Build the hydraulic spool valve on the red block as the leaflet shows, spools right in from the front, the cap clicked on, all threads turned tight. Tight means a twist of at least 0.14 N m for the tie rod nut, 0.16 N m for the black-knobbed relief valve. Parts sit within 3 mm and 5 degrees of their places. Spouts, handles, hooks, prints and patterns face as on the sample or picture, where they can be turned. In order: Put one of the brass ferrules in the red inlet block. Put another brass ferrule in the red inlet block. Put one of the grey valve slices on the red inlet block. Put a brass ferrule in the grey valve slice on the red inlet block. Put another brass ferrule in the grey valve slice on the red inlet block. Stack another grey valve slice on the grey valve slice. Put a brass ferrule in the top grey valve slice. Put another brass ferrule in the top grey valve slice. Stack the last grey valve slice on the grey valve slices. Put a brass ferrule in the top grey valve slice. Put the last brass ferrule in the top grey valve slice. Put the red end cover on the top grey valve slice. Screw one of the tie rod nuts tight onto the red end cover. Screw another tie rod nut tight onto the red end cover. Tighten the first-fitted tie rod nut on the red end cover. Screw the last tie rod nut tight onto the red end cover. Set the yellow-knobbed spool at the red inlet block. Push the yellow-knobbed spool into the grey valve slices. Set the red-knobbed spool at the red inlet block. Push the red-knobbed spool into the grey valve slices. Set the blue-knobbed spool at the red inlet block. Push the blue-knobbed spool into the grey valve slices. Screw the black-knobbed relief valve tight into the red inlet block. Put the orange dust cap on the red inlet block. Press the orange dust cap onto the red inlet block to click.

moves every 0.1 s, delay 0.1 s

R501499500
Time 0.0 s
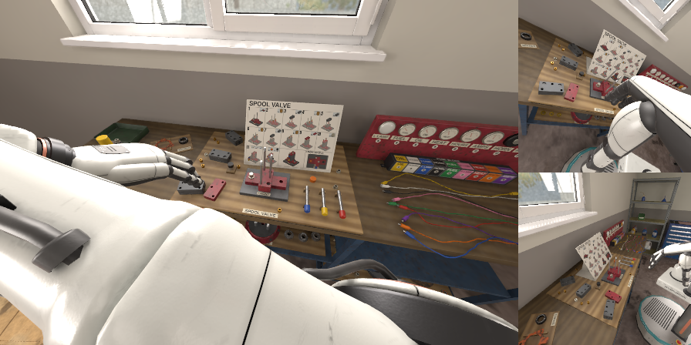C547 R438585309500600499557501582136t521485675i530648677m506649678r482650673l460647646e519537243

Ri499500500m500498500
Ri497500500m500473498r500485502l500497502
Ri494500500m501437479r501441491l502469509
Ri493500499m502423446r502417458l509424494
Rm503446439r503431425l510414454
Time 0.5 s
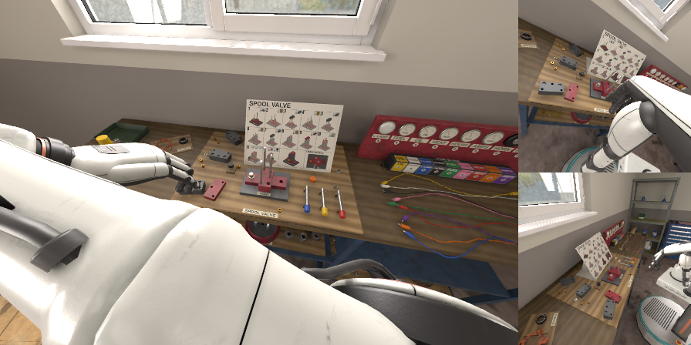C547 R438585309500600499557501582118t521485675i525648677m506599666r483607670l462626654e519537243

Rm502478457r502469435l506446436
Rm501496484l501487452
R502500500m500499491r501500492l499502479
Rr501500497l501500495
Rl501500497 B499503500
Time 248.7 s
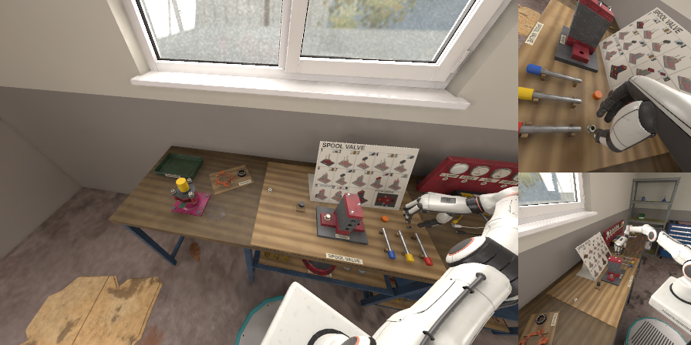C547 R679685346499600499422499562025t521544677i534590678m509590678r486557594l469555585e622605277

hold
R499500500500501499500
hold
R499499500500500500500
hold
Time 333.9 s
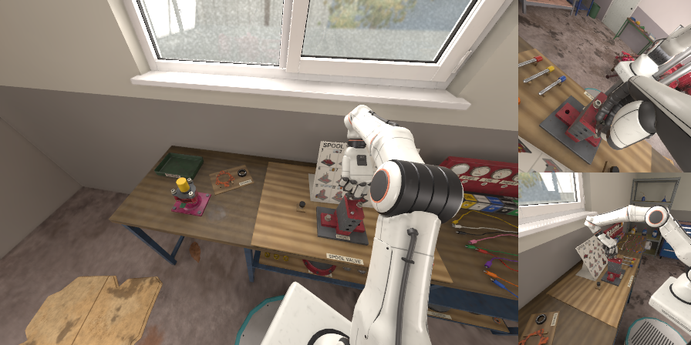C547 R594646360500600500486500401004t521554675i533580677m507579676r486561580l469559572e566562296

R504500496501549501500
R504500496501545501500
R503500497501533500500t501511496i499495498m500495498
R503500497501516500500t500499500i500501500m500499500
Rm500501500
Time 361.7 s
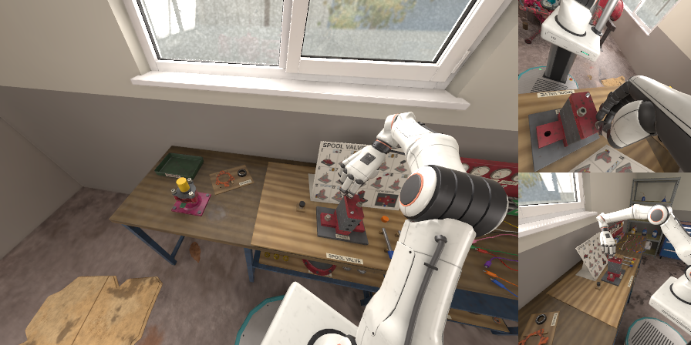C547 R595646360500600500416500446002t521561672i533584677m509584677r486558589l470556580e577561292

Rt500484504r500500502
R500499499500497500500t499500500i500498500m500499500l501500502
R500498499501481500500t500506498m500499499l501500502
R500498499500465500500
R499498499500456499500t500504499m500498499l500499502
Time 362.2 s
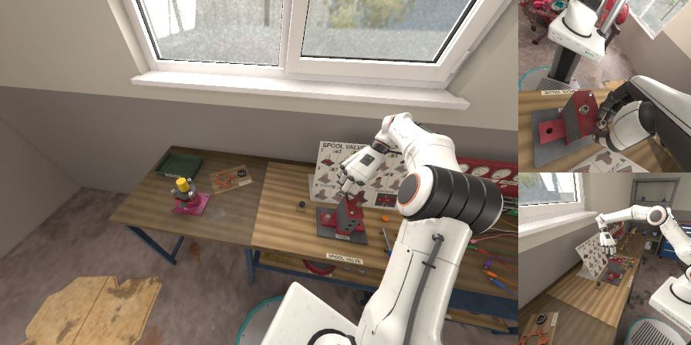C547 R595647360499600501423500437023t521543677i534586678m509587679r486557594l470556583e576562293

R498498500499453499500
R498497500499450499500l500500501
R498498499499447499500
R498497498499445499500
R498497499499445499500
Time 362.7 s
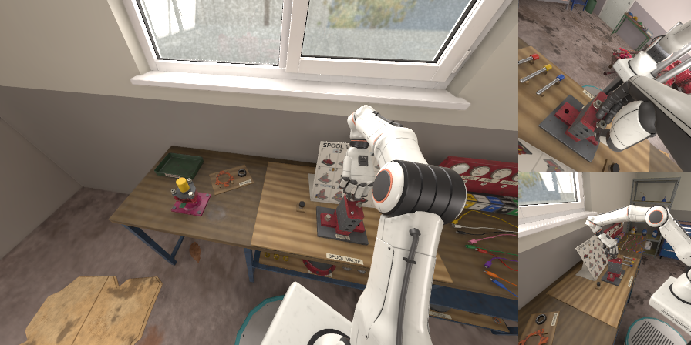C547 R594647360499600501502501400018t521547676i534586678m509586678r486557594l469555585e564560295

R498497499499445499500
R498498498500445499500m500501500
R498498498500445499500
R498498498500446499500
R498499498501448499500
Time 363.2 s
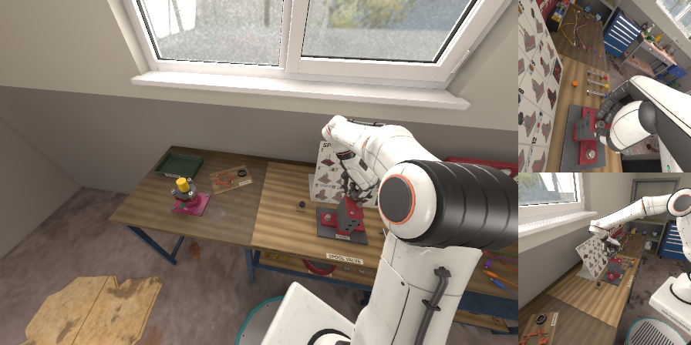C547 R594647360499600499587501450018t521547676i534586678m509586678r486557594l469556585e553544277

R498499497501450499500
R498499497501452500500
R498499497501455500500
R499499497501459500500
R500499498502465500500
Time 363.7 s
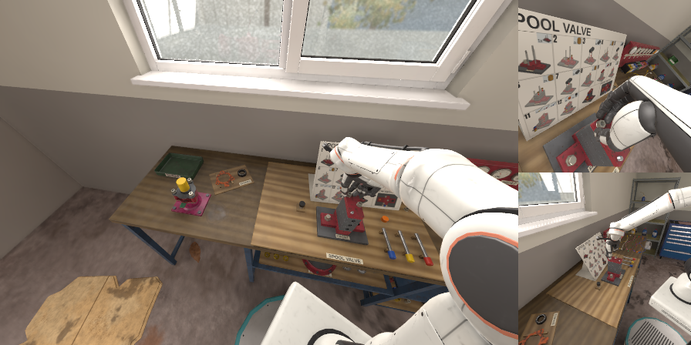C547 R593647360500600498592501540018t521547676i534586678m509587678r486557594l469556585e551534253

R501499498502479501500
Rm500499500
R500498499
hold
Rt500503500i500496500
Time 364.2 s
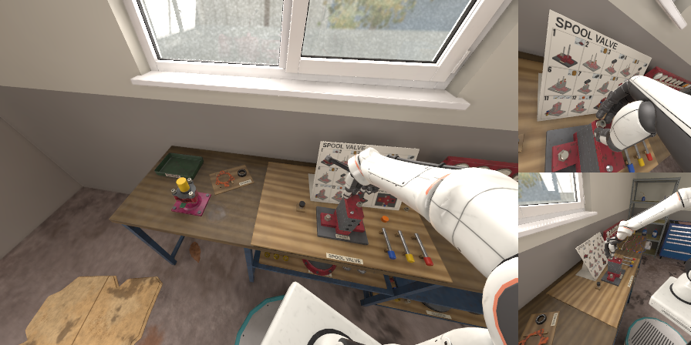C547 R593647360500600499574500568018t521547676i534586678m509587678r486557594l469556585e551532246

R500500499t500504500i500495500m500500499
Rt500504500i500495500m500500499
R500500499t500499500i500499500m500499500
R500500499500504500500t501509497i499496498m500494498r500500498l501500498
R500500499500520500500t502521492i498490496m499488496r500500496l501500496
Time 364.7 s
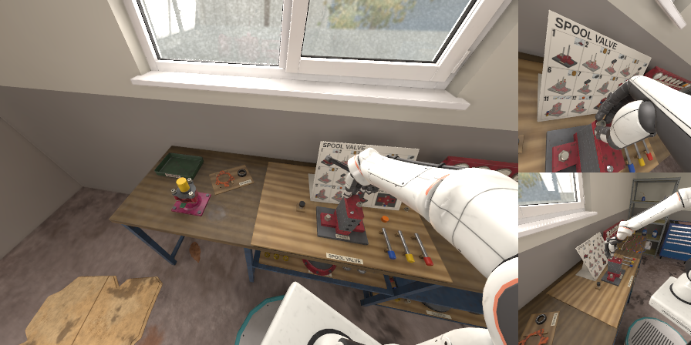C547 R593647360500600500574500567013t522550676i534581678m509587678r486557594l469556585e551532246

R501499500500536500500t504534486i497484493m499483492r500500496
R501499500500545499500t504533486i497484493m499483492r500500496l501501496
R502499501500548499500i496484493r500500496l501501496
R502499501499550499500r500500496
R503499500499552500500t503531486i496485494m499486493r500501496l500501497
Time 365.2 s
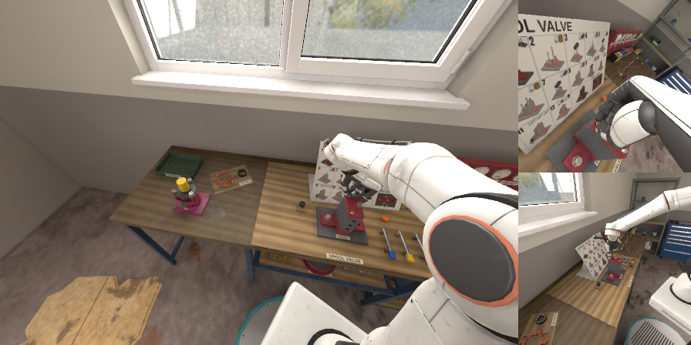C547 R593647360500600501600500501004t522555675i534578677m508582676r486557587l470557578e551536260

R503499499500552500500t503528488i497486494m500487494r500501496l500501497
R504499498500554500500t502526489i497487495m500488495r499501496l500501497
R504500498499555501500t502524490m500489495r499501496l500501497
R504500498500555501500t502523491i497488496
R504501497500556501500t502521492i498489496m500490495r500502498l500501498
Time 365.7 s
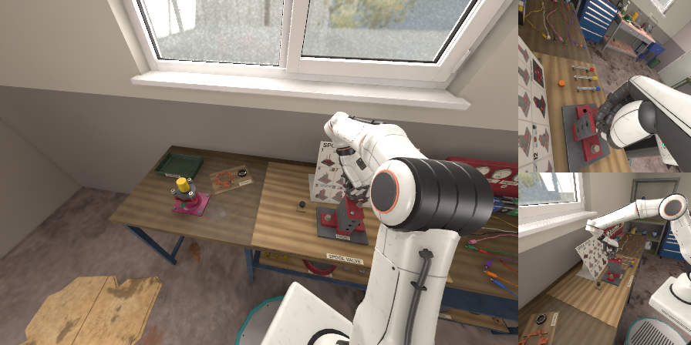C547 R594647361500600500554500416003t521555675i533578677m508582677r486558581l469558574e556550286

R503501497500556501500t502520492i498490496
R503502497500555501500t502518493i498492496m500491496r500502499
R503502497500552501500t503517494i498493497m500492496r499502499
R503503497500550501500t503512496i498496499m500493497r499501500
R502504496500547501500t503505499i499499500m500495498r500500501l501500501
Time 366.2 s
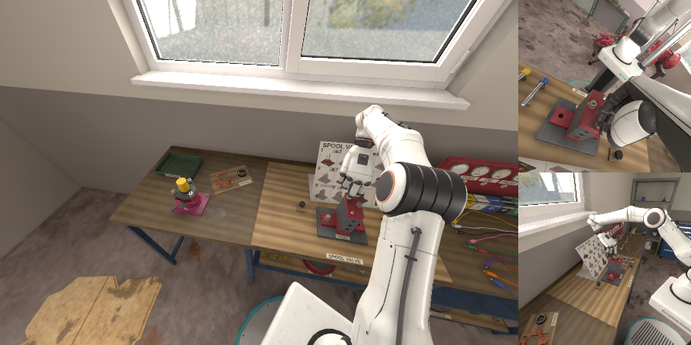C547 R595646361501600500458500409000t520563672i533574675m508582677r486561579l469559572e569564297

R503504497501545501500m500495498r500499502l501499502
R502504498501533501500t502502500i500499500m500496498r500499502
R502504498502516501500t502494502i500504501m501499499r500500505l501498505
R502504498502504501500t501486504i501509502m501503501r500499505l502496506
R502504499501500501500t501484504i501510502m501504501r500498510l501498508
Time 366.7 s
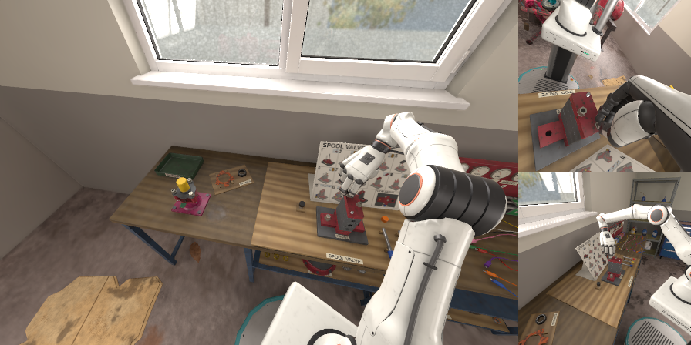C547 R595646361500600500415500447000t520563672i533577676m509582677r486559584l470557576e577561292

Rt501481505i501510502
R502505499t501481505i500504501r500499506l500501504
Rt500494501i500501500l500500502
R500498497501499500500t500501500i500499500
R500498498500488500500t500504499
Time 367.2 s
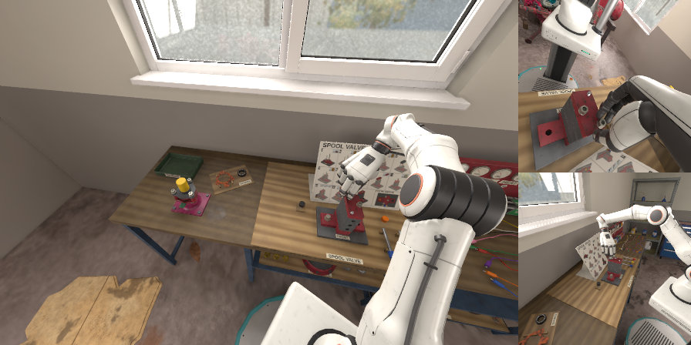C547 R595647360500600500416500446023t522543677i534587678m509587678r486557594l470556584e577561292

R500498499500471500500
R499499500500459500500
R498498500500454499500
R498498500499452499500
R498497499499451499500m499498500
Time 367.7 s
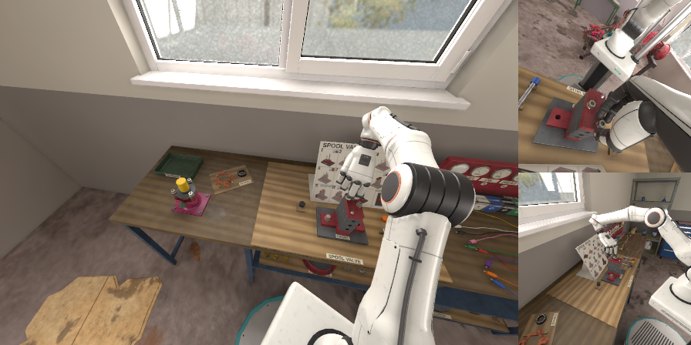C547 R595647360499600501464501407019t522546677i534586678m509587678r486557594l470555584e571563296

R498497499499450499500m500499500
R498498498499450499500
R498499499499450499500
R499499499499450499500
R499499499500449499500
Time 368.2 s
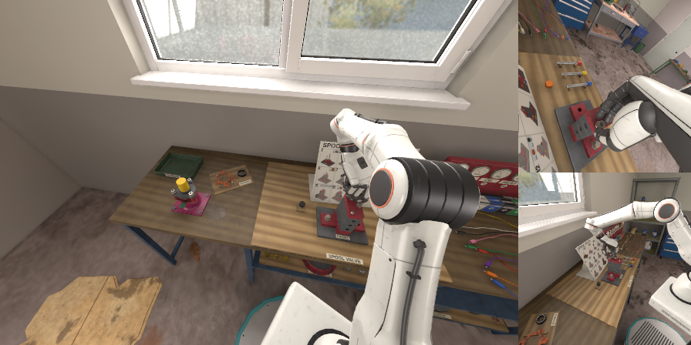C547 R594647360499600500554501416018t522546676i534586678m509586678r486557594l470555584e558553290

R498499498500450499500
R497498498501456499500
R498498498501475499500
hold
hold
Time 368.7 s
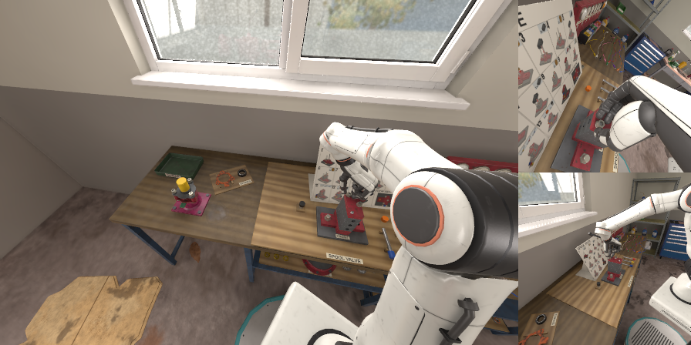C547 R593647360500600499595500470018t522546676i534586678m509586678r486557594l470555584e552541272

R500499499500500500500
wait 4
R501499498
hold
R501499498
hold
hold
R500500499500494498500
R500501499500489497500
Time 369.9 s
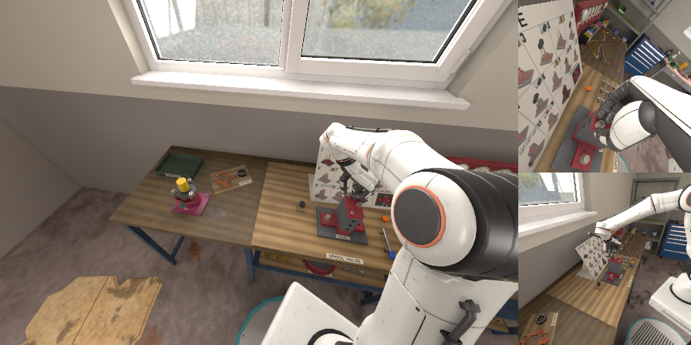C547 R594647360500600499596500471018t522546676i534586678m509586678r486557594l470555584e552541271

R499500499500487497500
R499500499500488497500
R499500498500493498500
hold
hold
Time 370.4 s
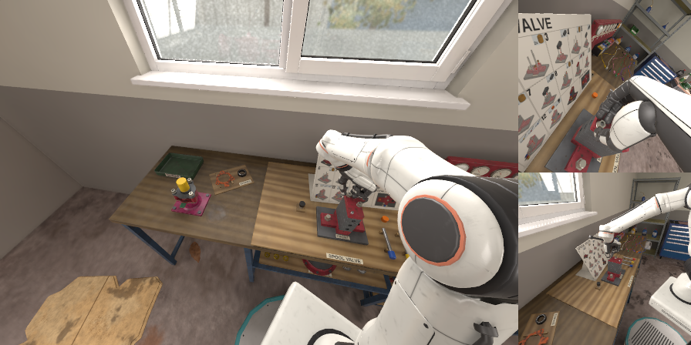C547 R593648360505600499599495489018t522546676i534586678m509586678r486557594l470555584e550539267

R500499499500500500500t500502500i500496500m500497500
Rt500504500i500494500m500495500
Rt500504500i500494500m500499500
Rt499504500i500494499
Rt499504500i500494499
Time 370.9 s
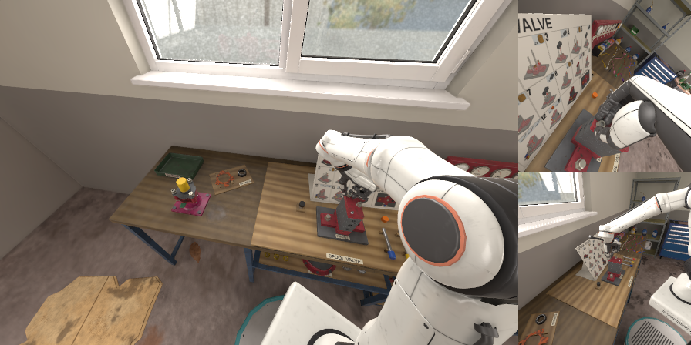C547 R593648360505600499599495489011t522550677i534580679m509585679r486557594l470555584e550539267

Rt499500500i500499500m500498499
Rt502513495i498494497m499491496r500500498l501500498
Rt503527489i497487495m499484493r500500496l501501496
R501499498500501500500t505537483i496482492m499480490r500500496
R501499499500508500500m499481491r500500496l501501496
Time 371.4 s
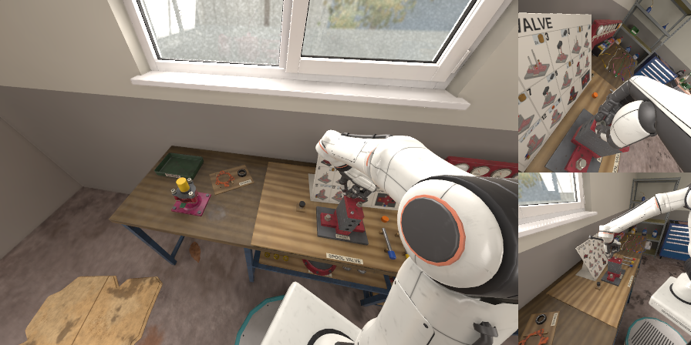C547 R593648360505600499599495489005t522553676i534577677m509583678r486557591l470556581e550539267

R501499499500516500500t504535485r500500496l501501497
R502498499500519500500m498481491r500500496l501501497
R502498499500519500500r500501496l500501497
R502499499500520500500
R502499498500520500500t506535484r500501496l500501497
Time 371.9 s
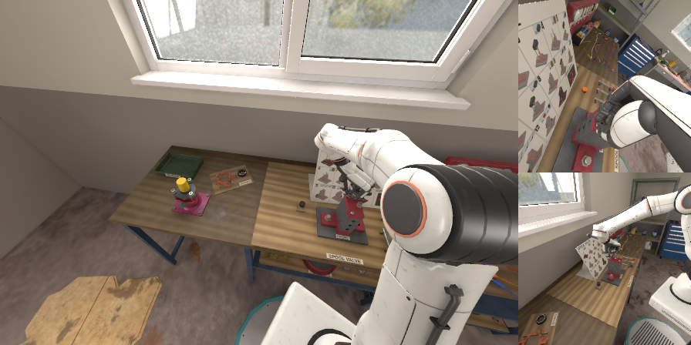C547 R593648360505600497592495460004t520554675i534576677m509582677r486558585l470558576e551542275

R502499498500519500500
R502499498500519500500r499501497l500501497
R502499498500520500500
R502499498501520500500r499502498
R502499498501520500500
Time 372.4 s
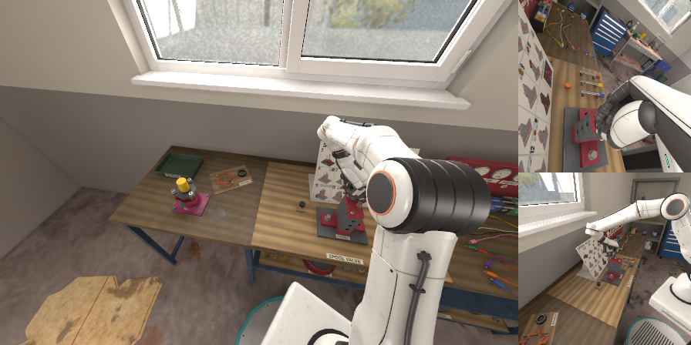C547 R594648361504600496571494430004t521554675i534576677m509582677r486559581l469559573e553549285

R502499497500520501500
R503499497500519501500r500502499
R502499497500519500500
R502499497500520500500
R502500497501520500500
